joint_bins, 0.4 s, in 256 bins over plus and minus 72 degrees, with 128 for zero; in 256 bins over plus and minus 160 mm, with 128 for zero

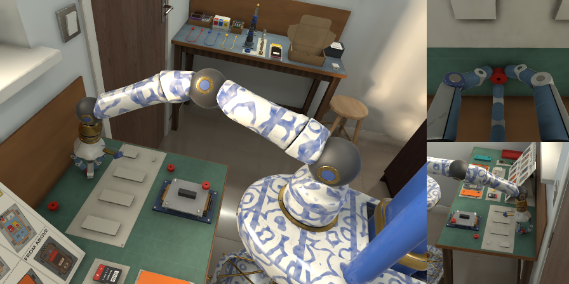R joints 11 75 40 52 -48 54 -45, 727 60 18, 19 2 -98, 33 94 9, 23, tips 0 -18 147, 18 10 147, -17 10 147. Torso joints 542. Base. Camera 213 526 737, 18 -72 -66, -93 -35 13

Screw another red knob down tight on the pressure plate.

128 128 128 128 128 128 128 10 128 135 125 121 124 123 136 123 124 128 128 128 128
